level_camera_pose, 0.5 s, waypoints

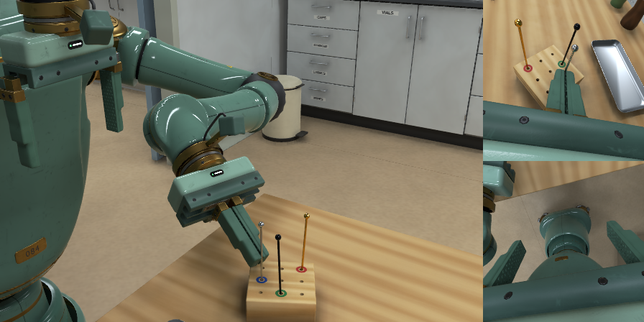R -192 221 559, 0 100 0, -55 0 -83, 110. L 10 366 538, 50 53 -68, -81 0 -59, 1. Camera 430, -1 41 91, 100 2 0
R452555390500600500445500417110 L502592385550553432419500441001

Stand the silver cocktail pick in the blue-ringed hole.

L502592385550553432419500441014
